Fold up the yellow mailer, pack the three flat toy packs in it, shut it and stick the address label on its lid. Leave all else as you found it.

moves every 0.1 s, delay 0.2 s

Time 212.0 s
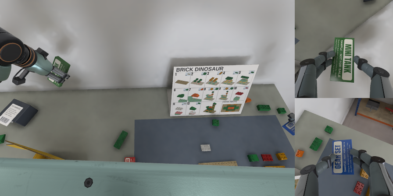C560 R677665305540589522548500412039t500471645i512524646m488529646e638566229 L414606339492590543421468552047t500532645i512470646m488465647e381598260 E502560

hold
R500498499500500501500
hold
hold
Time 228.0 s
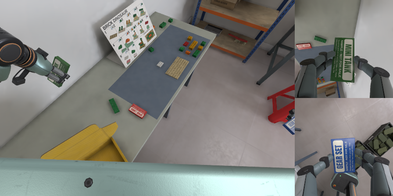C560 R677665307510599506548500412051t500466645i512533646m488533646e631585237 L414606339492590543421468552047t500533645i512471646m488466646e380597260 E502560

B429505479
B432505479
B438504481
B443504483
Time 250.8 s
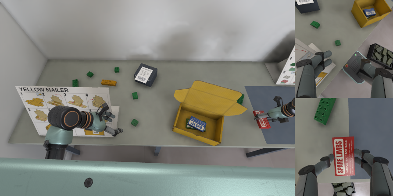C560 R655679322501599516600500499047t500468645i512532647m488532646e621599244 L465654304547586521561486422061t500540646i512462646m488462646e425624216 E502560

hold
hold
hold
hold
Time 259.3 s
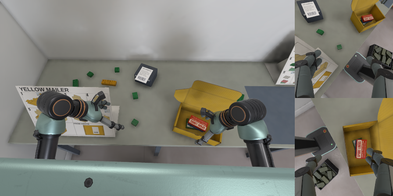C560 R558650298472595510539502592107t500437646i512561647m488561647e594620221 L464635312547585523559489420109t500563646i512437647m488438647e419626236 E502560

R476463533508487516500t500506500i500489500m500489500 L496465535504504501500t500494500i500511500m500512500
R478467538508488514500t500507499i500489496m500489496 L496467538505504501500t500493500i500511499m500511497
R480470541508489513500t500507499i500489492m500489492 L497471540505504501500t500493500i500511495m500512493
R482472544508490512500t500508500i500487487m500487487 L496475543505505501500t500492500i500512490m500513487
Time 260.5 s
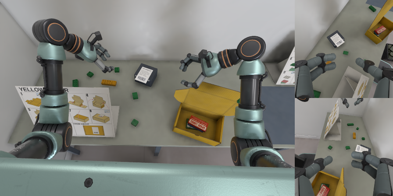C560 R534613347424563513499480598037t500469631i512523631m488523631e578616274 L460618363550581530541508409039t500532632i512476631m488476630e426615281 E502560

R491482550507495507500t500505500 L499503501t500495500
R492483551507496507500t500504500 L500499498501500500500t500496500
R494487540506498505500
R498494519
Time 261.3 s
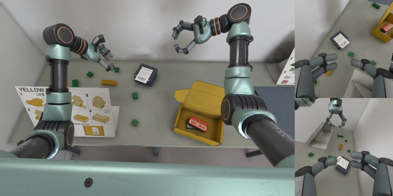C560 R528604377414550511493467594028t500477630i512522631m488522631e572600295 L460623368551580531539511409028t500524629i512478631m488478630e426616280 E502560

hold
hold
R501499498 L501499500
R501499498
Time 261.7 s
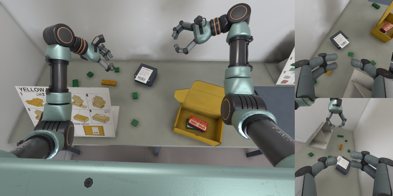C560 R528604377414550512494467594028t500477630i512522631m488522631e572600295 L460623368551580531539510409028t500524629i512478631m488478630e426616280 E502560

hold
hold
hold
B499499496
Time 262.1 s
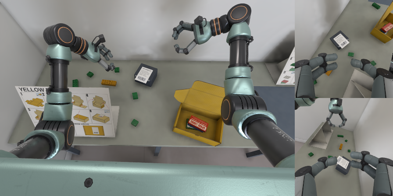C560 R529604377414550512494467594028t500477630i512522631m488522631e572600295 L460623368551580531539511409028t500524629i512478631m488478630e427616281 E502560

B495496485
B489493469
B483489453
B478486440
R504498496 B475484431
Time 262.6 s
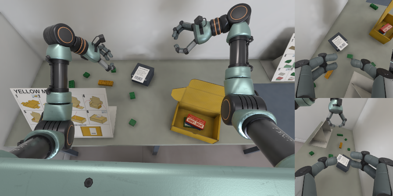C560 R529604376414550512493467594028t500477630i512522631m488522631e575600291 L460624368551580531539510409028t500524629i512478631m488478630e430615280 E502560

B474484428
B474484428
L498499500 B476485433
B479487442
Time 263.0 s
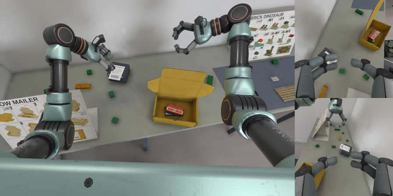C560 R529604377414550512494467594028t500477630i512522631m488522631e571600295 L460623368551580531539511409028t500524629i512478631m488478630e426616281 E502560

B484490454
B490494471
hold
hold
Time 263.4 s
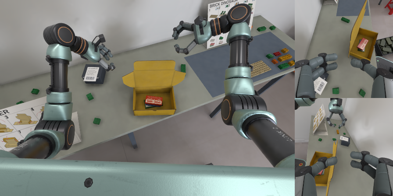C560 R528604377414549512494466594028t500477630i512522631m488522631e571600296 L460623369551580531539511409028t500524629i512478631m488478630e426616282 E502560

hold
hold
hold
hold
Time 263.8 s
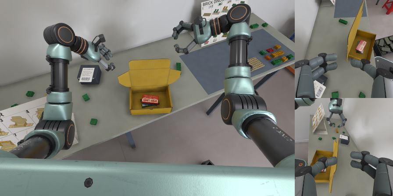C560 R529604377414550512494467594028t500477630i512522631m488522631e573600294 L460623368551580531539510409028t500524629i512478631m488478630e428615280 E502560

hold
hold
hold
hold
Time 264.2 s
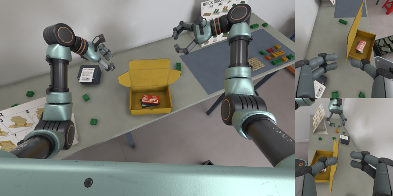C560 R529604377414550512494467594028t500477630i512522631m488522631e572600295 L460623368551580531539511409028t500524629i512478631m488478630e426616281 E502560

hold
R500501498 L500501498
R500506498e500506501 L500506498e501507501
R500515498e500515502 L500515499e501515502
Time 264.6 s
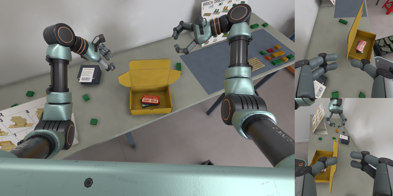C560 R529604377414550512494467594028t500477630i512522631m488522631e572600295 L460623368551580531539510409028t500524629i512478631m488478630e427616280 E502560

R500522499e500521501 L500523499e501522501
R500527500e500522500 L500527500e501523499
R500524499e500521501 L500524499e501522500
R500521498e500520501 L500520498e501521501
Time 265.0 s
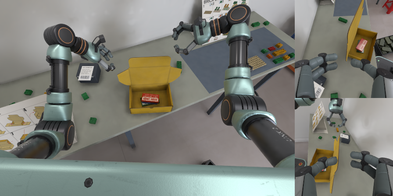C560 R529605377414550512494467594028t500477630i512522631m488522631e572602295 L460624368551580531539511409028t500524629i512478631m488478630e427617280 E502560

R500519498e500519502 L500519498e501520502
R500519498e500519502 L500520499e501520502
R500519499e500519502 L500519499e501520502
R500517499e500519502 L500517499e501520503
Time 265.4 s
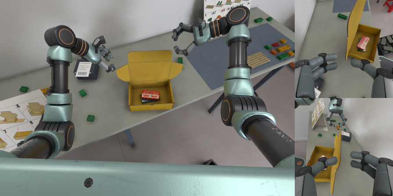C560 R529606377414550512494467594028t500477630i512522631m488522631e572602294 L460625368551580531539510409028t500524629i512478631m488478630e427617280 E502560

R500511499e500516503 L500511499e500517504
L500504499
hold
hold
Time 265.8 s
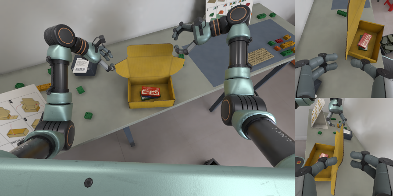C560 R529603377414550512494467594028t500477630i512522631m488522631e572600295 L460623368551580531539510409028t500524629i512478631m488478630e427615281 E502560

hold
hold
R487508498502501500500t500504500i500495500m500495500
R475515497503501500500
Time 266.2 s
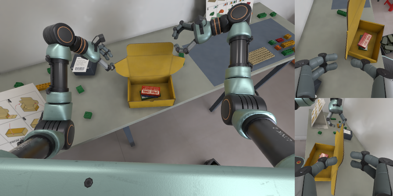C560 R529603377414550512494467594028t500477630i512522631m488522631e572600295 L460623368551580531539511409028t500524629i512478631m488478630e427615281 E502560

R470517496i500495500m500495500
R474513497501500500500t500503500i500495500m500495500
R485509498t500503500i500495500m500495500
R495503499t500503500i500495500m500495500
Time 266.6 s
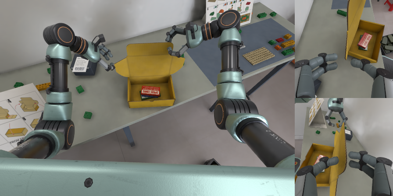C560 R518610376414550514494464593019t500481630i512517631m488517631e565604292 L460623368551580531539510409028t500524629i512478631m488478630e427615281 E502560

Rt500504500i500495500m500495500
Rt500504500i500495500m500495500
Rt500504500i500495500m500495500
Rt500504500i500495500m500495500
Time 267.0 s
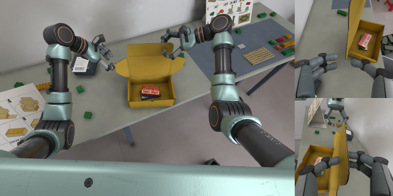C560 R516611376414549514494464593009t500485630i512511631m488511631e563605292 L460623368551580531539511409028t500524629i512478631m488478630e427615281 E502560

Rt500500499i500499500m500495500
Rt500501498i500498498m500499499
Rt500504497i500496497m500498498
Rt500507496i500494496m500497497
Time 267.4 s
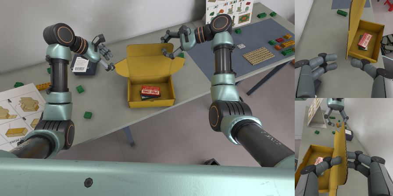C560 R517611376414550514494464593004t500486630i512509631m488506631e563605292 L460623368551580531539511409028t500524629i512478631m488478630e427615281 E502560

Rt500507496
Rt500508496i500492496m500496498
hold
hold
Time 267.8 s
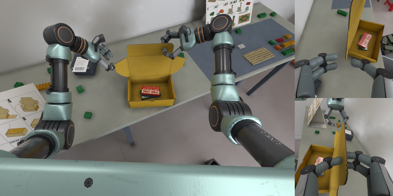C560 R517611376414550514494464593001t500488629i512509630m488504628e563605292 L460623368551580531539510409028t500524629i512478631m488478630e427615281 E502560

Ri500492496
Rt500508496m500497498
hold
R501498499
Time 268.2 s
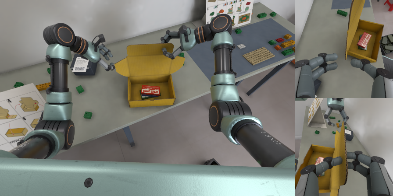C560 R517611376414550514494464593001t500488629i512508631m488504629e563605292 L460623368551580531539510409028t500524629i512478631m488478630e427615281 E502560

hold
R501498498
hold
hold
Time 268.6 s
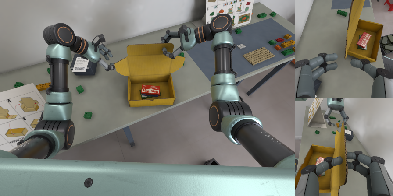C560 R517611376414550514494464593000t500489629i512508631m488504629e564605292 L460623368551580531539510409028t500524629i512478631m488478630e427615281 E502560

R500499499
R500499496508500501500
R501500492521500501500
R501502488530500502500
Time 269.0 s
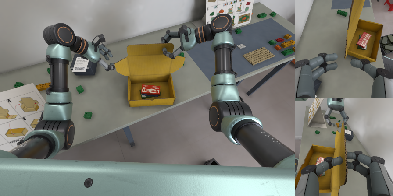C560 R517611375414548517494458590001t500489630i512509631m488504629e564606290 L460623368551580531539510409028t500524629i512478631m488478630e427615281 E502560

R501502487533500502500
R501503487533500503500
R501505489534500503500i500489494m500496498
R501507490532500502500
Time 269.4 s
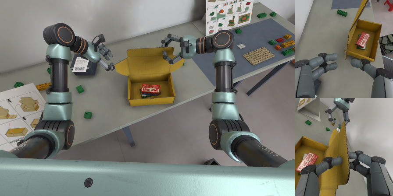C560 R517612372413535534496425566002t500488630i512511632m488504629e565617277 L460623368551580531539510409028t500524629i512478631m488478630e427615281 E502560

R501508491529500501500
R501509492525500501500
R501510493521500501500
R500511494518501501500
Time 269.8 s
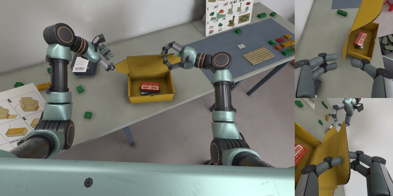C560 R517614369412517545498405531002t500488630i512511632m488504629e566623265 L460623368551580531539511409028t500524629i512478631m488478630e427615281 E502560

R500512495517501501500
R500513497517500501500
R500514499517500501500
R500515500517500501500
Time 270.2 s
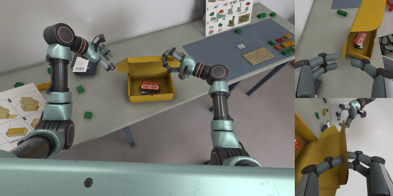C560 R517619367412502548500400504000t500490630i512508631m488504629e565625260 L460623369551580531539511409028t500524629i512478631m488478630e427615282 E502560

R500515501516500501500
R500514503516499501500t500505497i500493497m500494497
R500513504516499501500
R500511504513500500500i500495497m500492495
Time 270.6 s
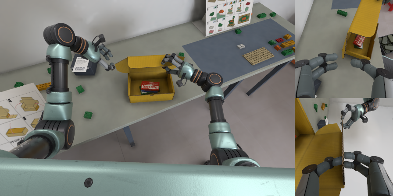C560 R517623368412491547501401483000t500490629i512506630m488506630e565625261 L460623369551580531539511409028t500524629i512478631m488478630e427615282 E502560

hold
hold
hold
R500499499500500500500
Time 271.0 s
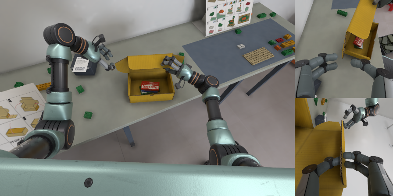C560 R517625369413485546501404471000t500490630i512506630m488507630e564624263 L460623369551580531539511409028t500524629i512478631m488478630e427615282 E502560

hold
hold
hold
R500499499500500500500
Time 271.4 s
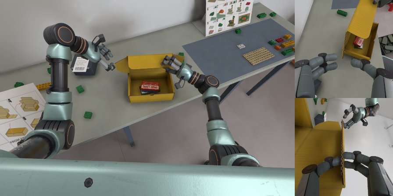C560 R517624369413484547501405470000t500490630i512506630m488506630e564624263 L460623369551580531539511409028t500524629i512478631m488478630e427615281 E502560

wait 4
Rt500502498i500498499m500496497
Rt500501500i500499500m500499500
Rt500498500i500501500m500501500
Rt500497500i500503500m500503500
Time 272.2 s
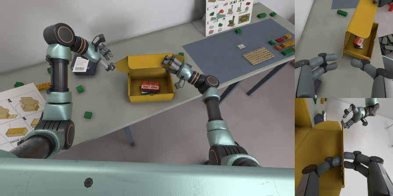C560 R517624369413484547501405470000t500490630i512506630m488506629e564624262 L460623369551580531539511409028t500524629i512478631m488478630e427615281 E502560

Rt500496500i500504500m500504500
Rt500492500i500509499m500509500
Rt500490501i500513499m500514500
R500500499t500492500i500513499m500514500
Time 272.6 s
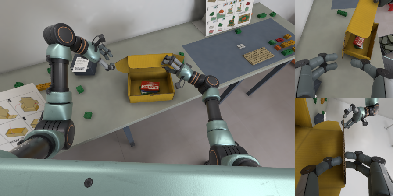C560 R517624369413484547501405470007t500486630i512511631m488510630e564624262 L460623369551580531539511409028t500524629i512478631m488478630e427615281 E502560

Rt500496500i500509499m500508501
Rt500499499i500505499m500501500
Ri500501499m500498500
Ri500498499m500498500
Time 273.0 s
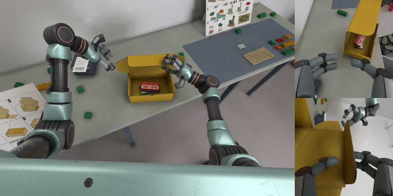C560 R517624369413484547501405470030t500478630i512527630m488523630e564624262 L460623368551580531539510409028t500524629i512478631m488478630e427615281 E502560

Ri500496499
Ri500495499
R504498496500499500500i500494499
R511496491501499500500i500494500
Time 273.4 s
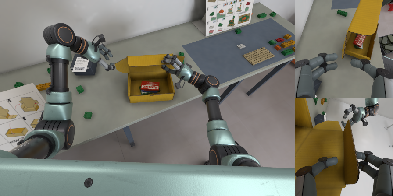C560 R517624369413484547501405470029t500478629i512526630m488521630e564624262 L460623368551580531539511409028t500524629i512478631m488478630e427615281 E502560

R520495487503499500500i500494500
R529496486505499501500i500495500
R535495487506500501500i500495499
R536496489506500501500i500498500
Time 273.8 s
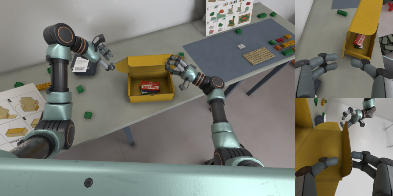C560 R525622365412482545502406467026t500478629i512521631m488521631e570624259 L460623368551580531539510409028t500524629i512478631m488478630e427615281 E502560

R526494491500497499500i500501500
R509491496487491497500
R497489500477488495500
R494490502473489493500
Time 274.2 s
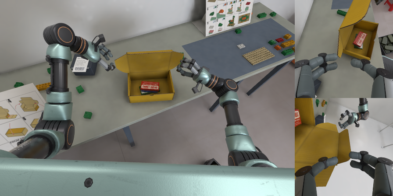C560 R535620361410485540502405470025t500478629i512520630m488521631e579623259 L460623369551580531539511409028t500524629i512478631m488478630e426615281 E502560

R496492503471491492500
R498494504471495492500
R500495505471498491500
R502496506471501490500
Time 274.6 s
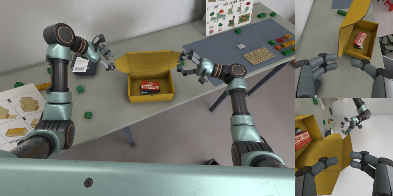C560 R533618363405509530494401510026t500478629i512521630m488521631e581619266 L460623368551580531539511409028t500524629i512478631m488478630e427615281 E502560

R505496507471504489500
R506498507472507489500
R507499508473510489500
R509500509474513489500
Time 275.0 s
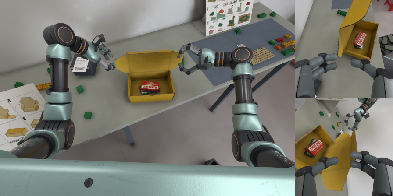C560 R535618366410534525481415549026t500478629i512521630m488521631e581616273 L460623368551580531539511409028t500524629i512478631m488478630e427615281 E502560

R510501509475515490500
R511502509476517491500
R512502510478519491500
R513503510479520491500
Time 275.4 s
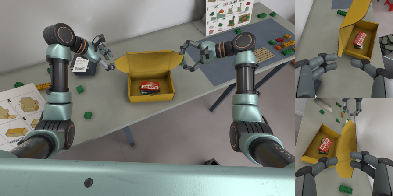C560 R540619370422556526485442580026t500478629i512521630m488521631e579612279 L460623368551580531539511409028t500524629i512478631m488478630e427615281 E502560

R513505509481522492500
R513506509482524492500
R510505506486519494500
R505501503493510497500
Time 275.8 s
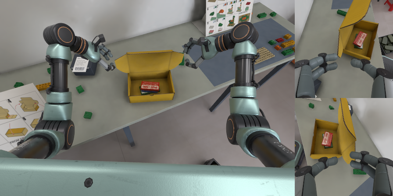C560 R545622374438573530507467594026t500478629i512521630m488521631e576610283 L460623368551580531539511409028t500524629i512478631m488478630e427615281 E502560

hold
hold
hold
hold
hold
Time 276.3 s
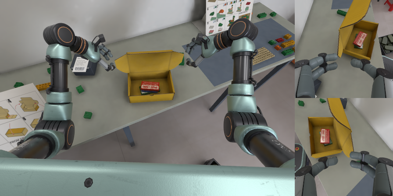C560 R547623375443576530514473595026t500478629i512521630m488521631e575609285 L460623368551580531539511409028t500524629i512478631m488478630e427615281 E502560

R499500499
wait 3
B504500500
B513499500
B522498500
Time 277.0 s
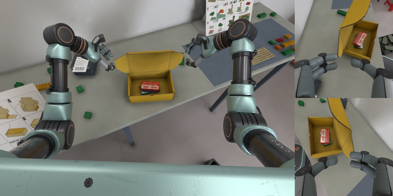C560 R547623375443576530514473595026t500478629i512521630m488521631e575610285 L460623368551580531539511409028t500524629i512478631m488478630e427615281 E502560

B524497500
B515498500
hold
hold
